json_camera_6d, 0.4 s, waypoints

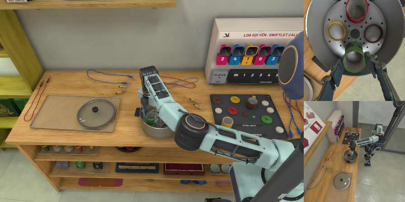R -6 76 1141, 3 68 73, 81 41 -42, 56. Base. Camera 1006, -3 -68 -73
{"arm": {"position": [-0.006, 0.076, 1.141], "rotation": [0.582, -0.610, 0.538, 0.812, 0.409, -0.416], "gripper": 0.056}, "base": [0.000, 0.000, 0.000]}

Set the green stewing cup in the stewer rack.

{"arm": {"position": [-0.005, 0.104, 1.172], "rotation": [0.582, -0.611, 0.537, 0.813, 0.411, -0.413], "gripper": 0.050}, "base": [0.000, 0.000, 0.000]}
